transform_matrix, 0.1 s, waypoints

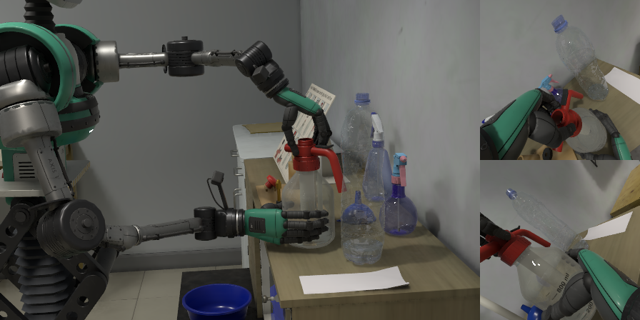R 565 -75 933, 88 48 0, 48 -88 2, 96, tips 15 -12 123, 21 111 121, 4 110 122, -13 110 120, -28 104 102. L 568 -74 1071, 0 -1 -100, -99 14 0, 31, tips 30 -26 123, 19 -72 125, 2 -72 126, -12 -65 122, -28 -67 109. Base. Camera 363 -1371 1331, 5 98 -21, 100 -6 -5
right matrix: -0.004 0.476 0.879 0.565 0.017 -0.879 0.476 -0.075 1.000 0.017 -0.004 0.933; gripper: 0.096; thumb: 0.015 -0.012 0.123; index: 0.021 0.111 0.121; middle: 0.004 0.110 0.122; ring: -0.013 0.110 0.120; little: -0.028 0.104 0.102
left matrix: -0.138 -0.990 0.003 0.568 -0.990 0.138 -0.006 -0.074 0.006 -0.004 -1.000 1.071; gripper: 0.031; thumb: 0.030 -0.026 0.123; index: 0.019 -0.072 0.125; middle: 0.002 -0.072 0.126; ring: -0.012 -0.065 0.122; little: -0.028 -0.067 0.109
base: 0.000 0.000 0.000

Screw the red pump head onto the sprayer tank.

right matrix: -0.006 0.499 0.867 0.565 0.008 -0.867 0.499 -0.074 1.000 0.010 0.002 0.933; gripper: 0.092; thumb: 0.011 0.013 0.125; index: 0.020 0.088 0.126; middle: 0.004 0.101 0.123; ring: -0.011 0.100 0.124; little: -0.027 0.100 0.105
left matrix: -0.357 -0.934 -0.008 0.566 -0.934 0.357 -0.014 -0.073 0.016 0.003 -1.000 1.070; gripper: 0.014; thumb: 0.010 -0.062 0.107; index: 0.020 -0.047 0.117; middle: 0.005 -0.057 0.120
